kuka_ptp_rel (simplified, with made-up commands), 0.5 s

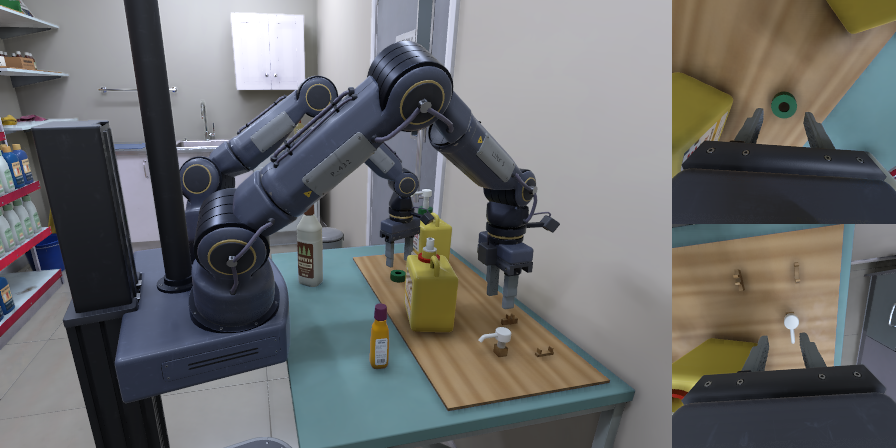R joints 12 43 8 82 -33 55 25, 557 -287 135, 5 -3 -100, -21 -98 2, 44. L joints -27 61 -22 79 0 46 118, 546 72 69, 0 0 -100, -98 -22 0, 58. Torso joints 580. Base. Camera -13 -802 522, 37 87 -32, 92 -39 0

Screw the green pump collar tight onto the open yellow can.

R: PTP_REL {A1 3.07, A2 4.92, A3 -0.14, A4 -4.00, A5 0.93, A6 0.11, A7 -4.68}
L: PTP_REL {A1 -0.02, A2 -0.03, A3 -0.01, A4 0.05, A5 0.00, A6 -0.03, A7 0.01}
